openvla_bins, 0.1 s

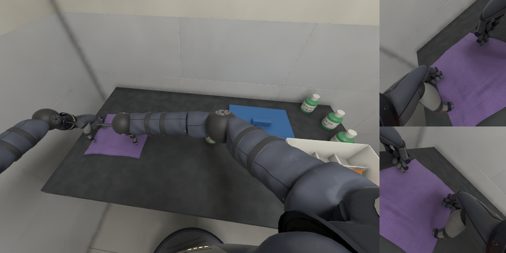R -241 39 715, -5 65 76, -5 -76 65, 67, tips 15 6 124, 21 87 125, 4 87 125, -13 88 122, -28 90 109. L -426 30 724, 6 66 75, -20 74 -64, 67, tips 15 -6 124, 21 -88 125, 4 -87 125, -13 -88 122, -27 -90 109. Base. Head -15 50. Camera 606, 0 -64 -77

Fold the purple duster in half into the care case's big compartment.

128 125 134 128 128 128 178 128 128 128 128 128 128 128 128 128 128 128 128 128 128 128 129 126 134 128 128 128 178 128 128 128 128 128 128 128 128 128 128 128 128 128 128 128 128 128 128 128 128
